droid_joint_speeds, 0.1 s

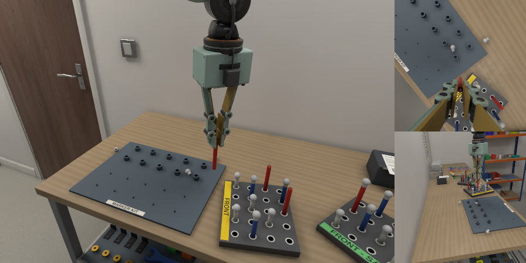R joints 11 38 78 1 64 -104, 888 -166 200, -1 2 -100, 100 4 -1, 10. Torso joints 77. Base. Camera 639 -702 547, 30 82 -48, 94 -33 1

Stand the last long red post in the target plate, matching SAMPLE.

[0.24, 0.24, -0.56, 0.00, 0.32, -0.24, 1.00, 0.000, 0.000, 0.000, 0.00]
